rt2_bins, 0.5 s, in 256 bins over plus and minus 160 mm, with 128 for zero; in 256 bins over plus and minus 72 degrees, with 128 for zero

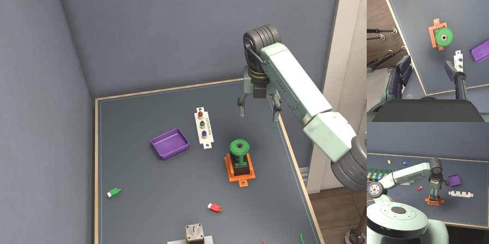R 586 -108 190, 0 0 -100, 94 -33 0, 76. Base. Camera 894 790 1190, -7 -67 -74, -98 19 -8

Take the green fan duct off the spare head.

0 159 154 114 128 128 151 93 128 128 128
